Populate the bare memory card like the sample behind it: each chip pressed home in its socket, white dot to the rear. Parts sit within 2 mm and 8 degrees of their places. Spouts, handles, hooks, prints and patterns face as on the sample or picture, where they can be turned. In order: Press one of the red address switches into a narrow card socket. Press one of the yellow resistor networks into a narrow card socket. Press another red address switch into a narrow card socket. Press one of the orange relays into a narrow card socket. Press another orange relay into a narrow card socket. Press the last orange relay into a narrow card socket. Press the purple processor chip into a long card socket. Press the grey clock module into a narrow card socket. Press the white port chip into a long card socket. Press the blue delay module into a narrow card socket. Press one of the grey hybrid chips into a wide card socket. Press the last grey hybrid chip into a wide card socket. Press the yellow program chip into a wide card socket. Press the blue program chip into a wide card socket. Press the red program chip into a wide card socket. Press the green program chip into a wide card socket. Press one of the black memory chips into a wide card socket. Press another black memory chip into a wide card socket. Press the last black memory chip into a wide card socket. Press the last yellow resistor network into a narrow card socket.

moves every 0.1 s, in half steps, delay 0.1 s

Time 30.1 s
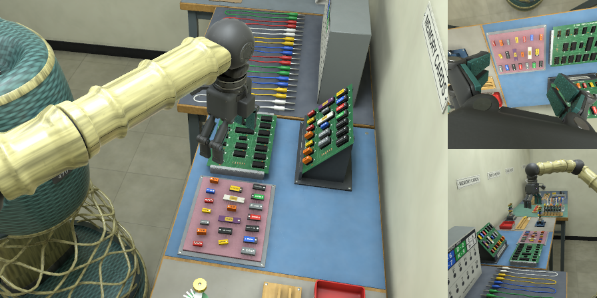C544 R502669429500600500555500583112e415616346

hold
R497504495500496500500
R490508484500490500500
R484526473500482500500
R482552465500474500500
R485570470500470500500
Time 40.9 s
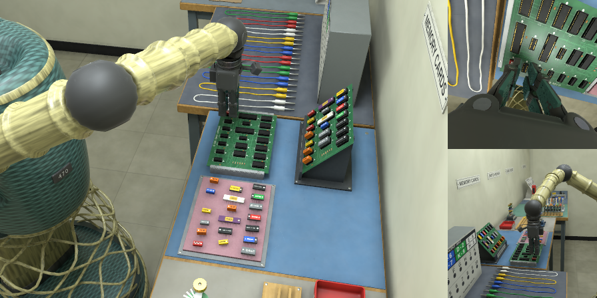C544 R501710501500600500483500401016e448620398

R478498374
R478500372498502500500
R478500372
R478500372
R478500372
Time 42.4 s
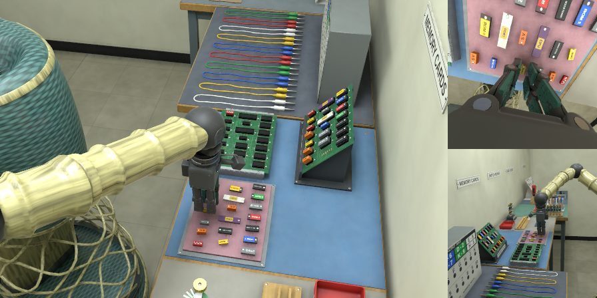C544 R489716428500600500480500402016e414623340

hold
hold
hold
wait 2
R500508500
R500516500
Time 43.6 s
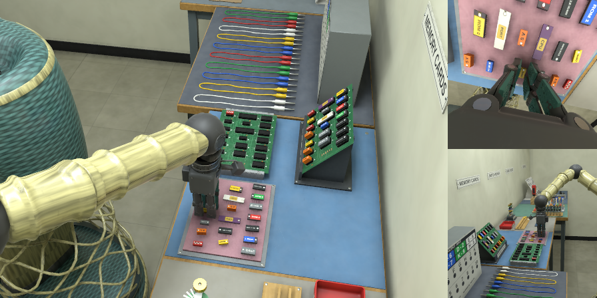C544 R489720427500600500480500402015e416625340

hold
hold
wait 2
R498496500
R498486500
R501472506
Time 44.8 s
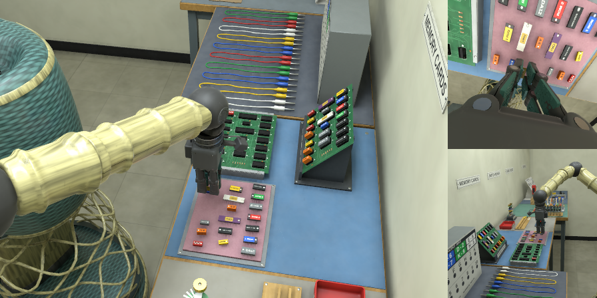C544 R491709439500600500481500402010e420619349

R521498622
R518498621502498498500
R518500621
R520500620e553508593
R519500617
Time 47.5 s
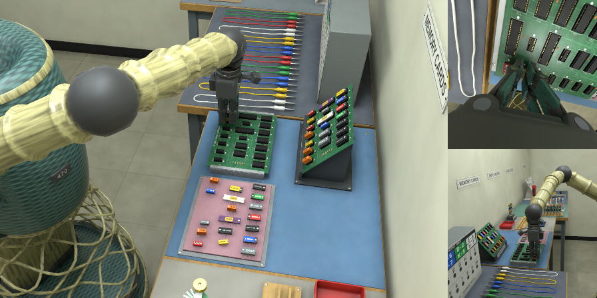C544 R502717506500600501483501401010e451623403

R500496500
R500492500
hold
hold
R500492500500500500510
R500492500500500500506
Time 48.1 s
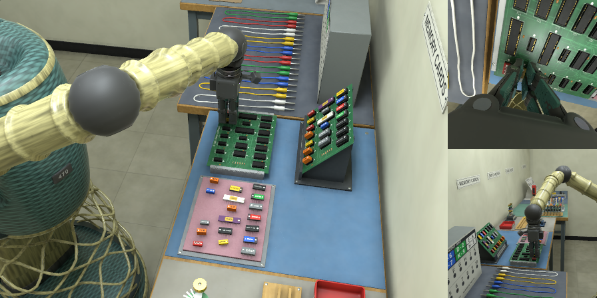C544 R502717506500600500483500401010e450623403

hold
hold
hold
hold
hold
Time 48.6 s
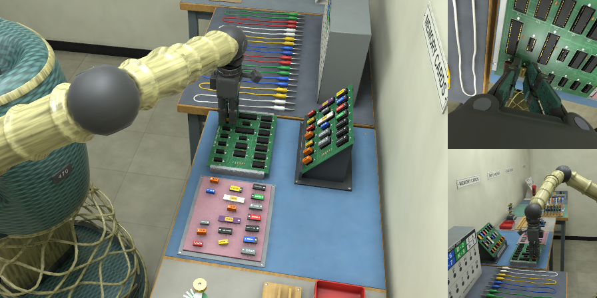C544 R502715506500600500483500401016e450623403

hold
R500492500
R500478500
R495472477
R489478439
R483486401
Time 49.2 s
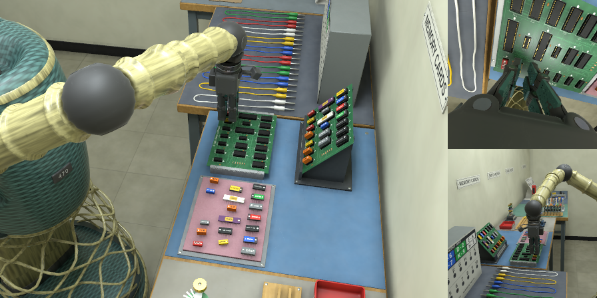C544 R501711500500600500483500401016e447620397

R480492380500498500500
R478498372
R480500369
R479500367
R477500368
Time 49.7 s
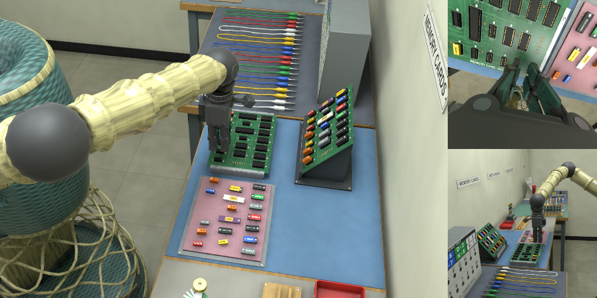C544 R495710465500600501484501401016e433618367

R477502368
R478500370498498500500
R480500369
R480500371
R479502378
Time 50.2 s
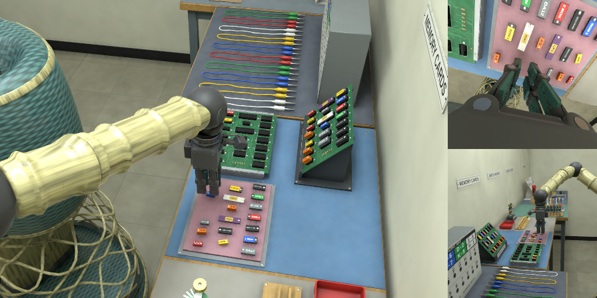C544 R489710429501600501485501401016e413621341

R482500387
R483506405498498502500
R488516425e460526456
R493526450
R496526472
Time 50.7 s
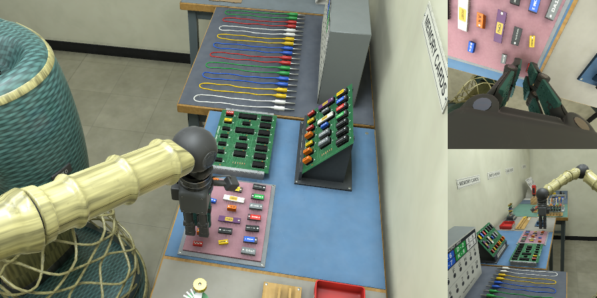C544 R485712406500600501486501401016e400626328

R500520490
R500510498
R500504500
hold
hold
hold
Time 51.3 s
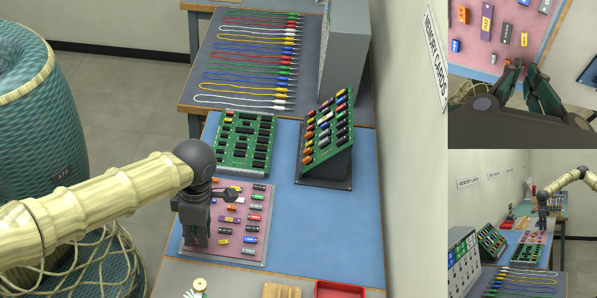C544 R485716404500600500486500401016e399628325

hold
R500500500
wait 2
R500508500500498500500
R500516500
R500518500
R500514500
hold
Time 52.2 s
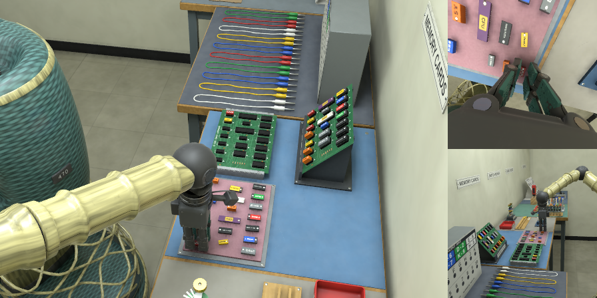C544 R485719404499600500487500401016e400630325

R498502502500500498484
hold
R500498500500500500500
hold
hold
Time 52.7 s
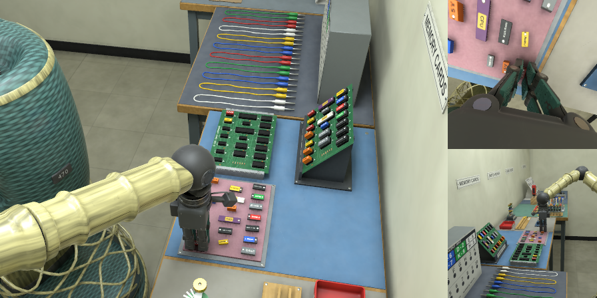C544 R485720404500600500487500401010e400630325

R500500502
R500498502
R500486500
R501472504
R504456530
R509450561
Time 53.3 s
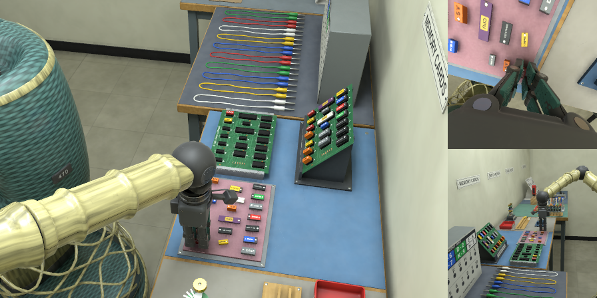C544 R485717404500600500487500401010e399628325

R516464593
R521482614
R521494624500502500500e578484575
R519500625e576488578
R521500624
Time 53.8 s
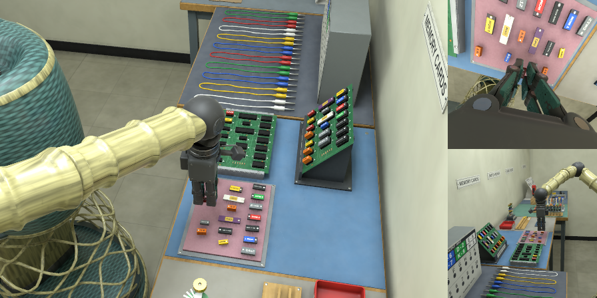C544 R489709430500600499486499401010e414620342

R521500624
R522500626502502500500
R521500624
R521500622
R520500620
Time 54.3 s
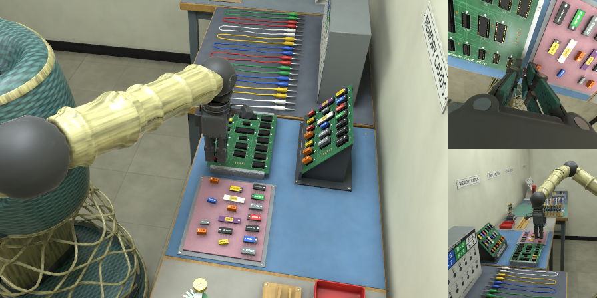C544 R496709467499600499485499401010e436617373

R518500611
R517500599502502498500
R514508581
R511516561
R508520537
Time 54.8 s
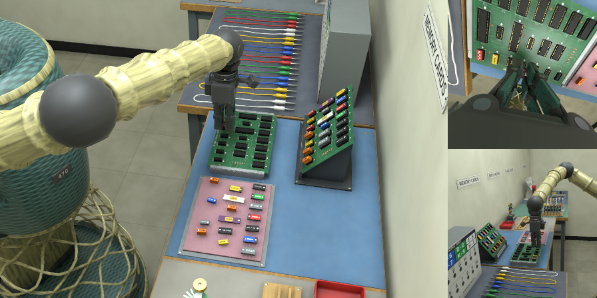C544 R500710493500600499484499401010e444618392

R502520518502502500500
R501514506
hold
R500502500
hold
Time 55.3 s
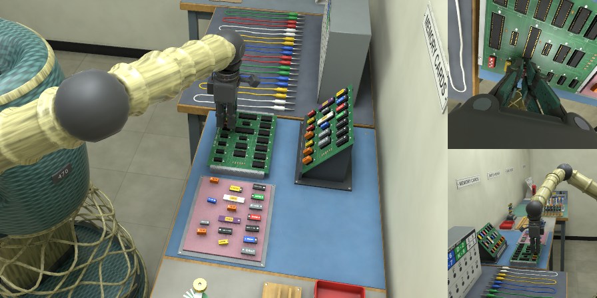C544 R501714499500600500483500401010e447620397

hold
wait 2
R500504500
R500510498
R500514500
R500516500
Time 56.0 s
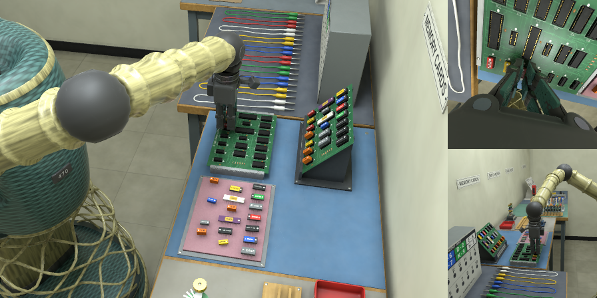C544 R501716498500600500483500401010e448621397

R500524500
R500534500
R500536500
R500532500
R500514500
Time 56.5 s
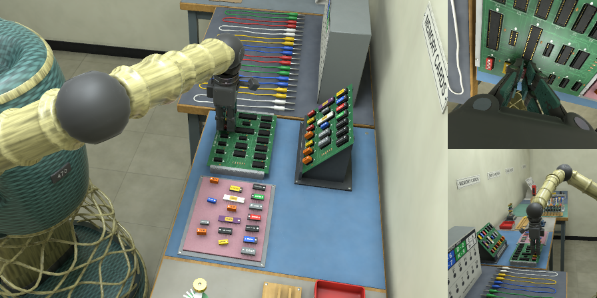C544 R501716498500600501483501401010e448621397

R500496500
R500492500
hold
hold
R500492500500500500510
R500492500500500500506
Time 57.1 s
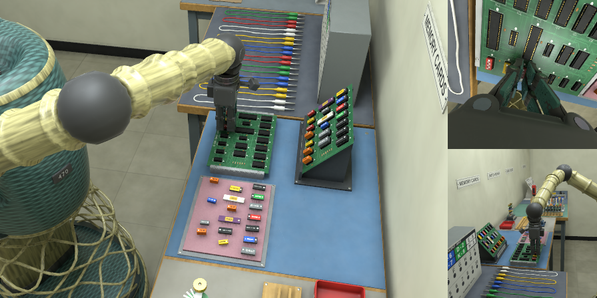C544 R501716498500600500483500401010e448621397

hold
hold
hold
hold
R500494500
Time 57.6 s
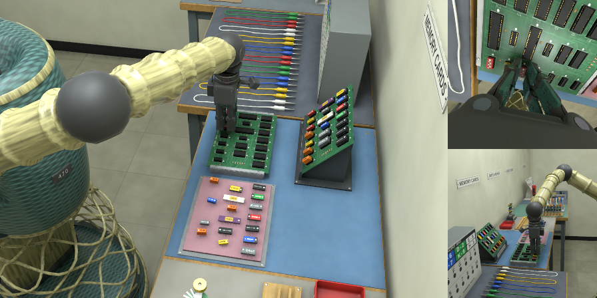C544 R501715498500600500483500401016e448621397

R500482500
R496476482
R491476451
R489482421500502500500
R485492403500504500500
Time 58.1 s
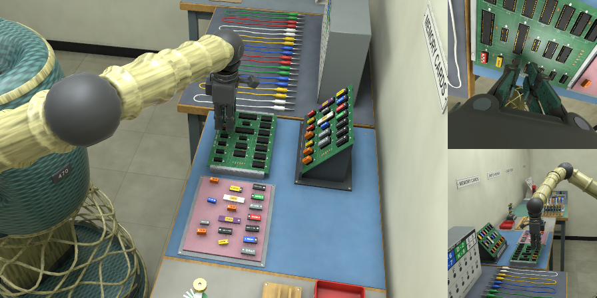C544 R499710489500600500483500402016e443618388

R483498395500504500500
R483498395498504500500
R482500400498504502500
R484504407498504502500
R487510423500504500500
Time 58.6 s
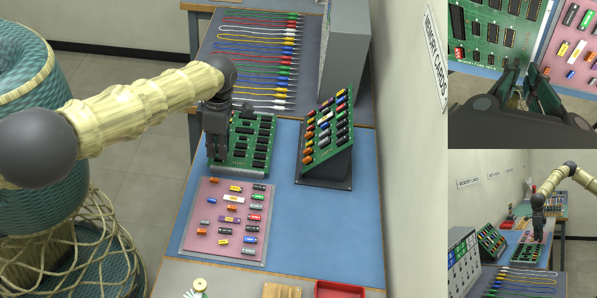C544 R495710463500600500479500402016e433617369

R492520442500504500500
R494526462498504500500
R498524480
R498518492498502500500
R500510498500502500500
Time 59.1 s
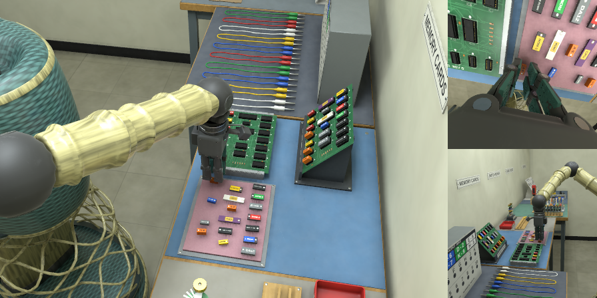C544 R493716451500600500476500403016e428619358

hold
hold
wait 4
R500502502
R500508502
R500516500
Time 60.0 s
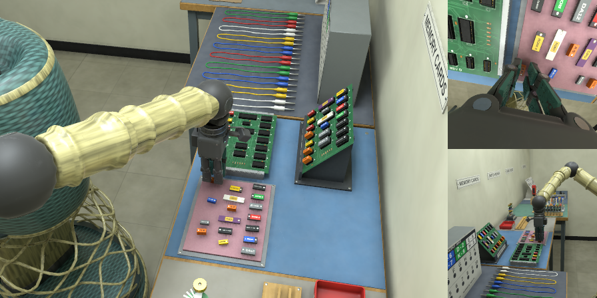C544 R493717451500600500475500403016e428619358

R500520500
R500512500
R500504500500500500484
hold
hold
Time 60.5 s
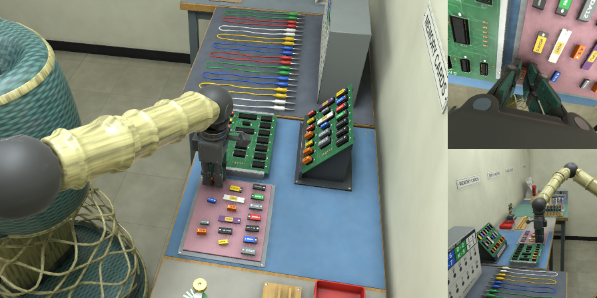C544 R493720451500600500475500403010e429620358

hold
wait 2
R500498500
R500492500
R500486502500496500500
R499474506500480500500
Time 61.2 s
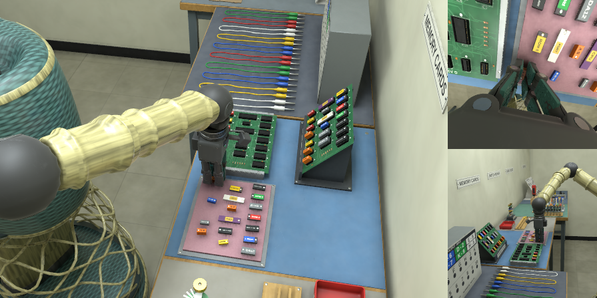C544 R493718451500600500477500403010e429620358

R501464512500458500500
R504462528500430500500
R507468541500410500500
R510480553498404500500
R508488558500402500500e545546521
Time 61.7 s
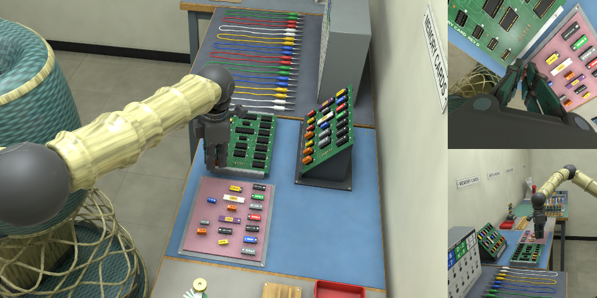C544 R494710458500600500534500406010e432624358

R509494559500402500500e546550523
R510498557500402500500
R509500559500400500500
R509500559500400500500
R508502556500402500500
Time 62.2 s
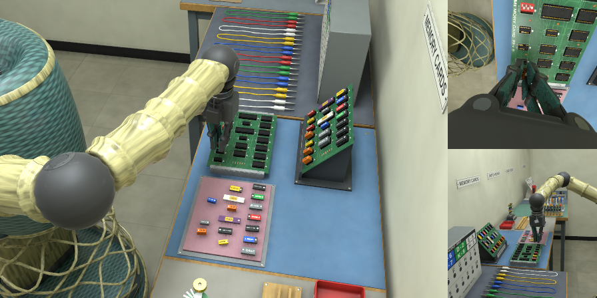C544 R497709474500600499596500473010e444636366

R508502556502402500500
R505504552502402500500
R505510544500402500500
R505516534500402500500
R505520523500402500500
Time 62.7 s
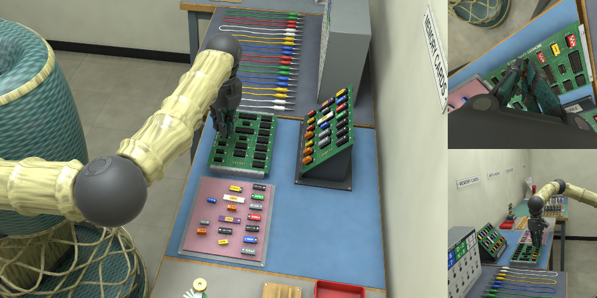C544 R499711489500600500572500569010e455650377

R503516514500410500500
R499512506500422500500
R498508502500446500500
R500504500500470500500
R498500500500486500500
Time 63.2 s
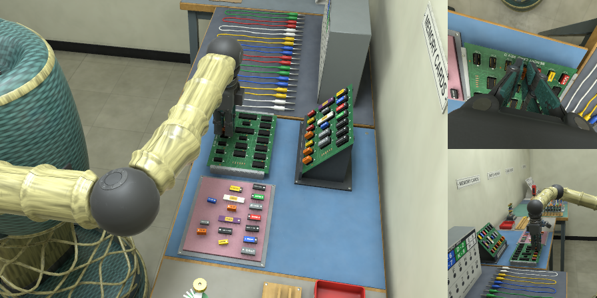C544 R499714491500600500519500598010e458657378

hold
hold
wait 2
R500504500
R500510500
R500516500
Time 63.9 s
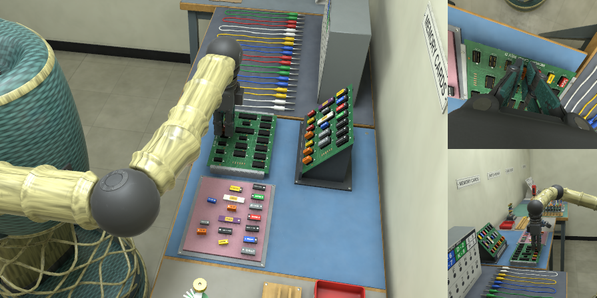C544 R499715491500600500517500599010e458658378

R500516500
R500510500
hold
R500510500500500500500
hold
R500508500
R500504500
R500500500500500500510
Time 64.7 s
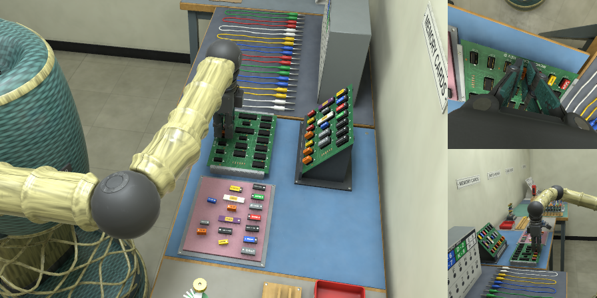C544 R499716491500600500517500599010e458658378

R500500500500500500506
Re502508500
hold
hold
hold
